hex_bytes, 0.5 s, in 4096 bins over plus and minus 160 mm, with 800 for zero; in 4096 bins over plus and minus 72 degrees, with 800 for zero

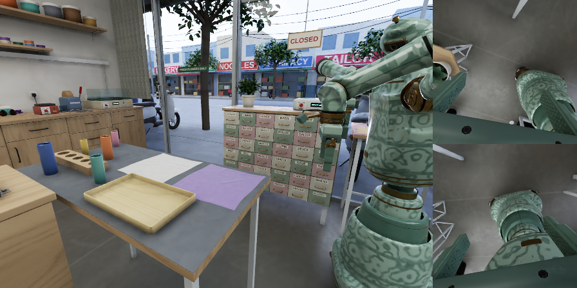R 576 179 908, 0 100 0, 38 0 92, 110. L 342 231 597, 0 100 0, 38 0 92, 110. Base. Camera 346, 0 28 96, 100 1 0

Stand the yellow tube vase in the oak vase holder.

800800800800800800000800800800800800800000A48607894
